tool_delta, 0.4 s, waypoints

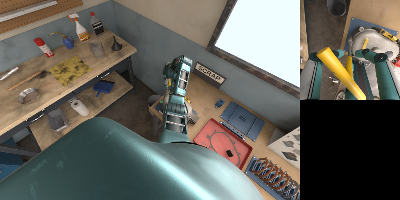R 125 654 529, -2 100 0, 50 1 -86, 30, tips 0 -25 152, 19 11 151, -20 11 151. Base. Camera 889, 0 86 52, 100 0 0

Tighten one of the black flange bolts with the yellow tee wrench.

R494497481499502500507t500498501i504502501m497502501 B500500500
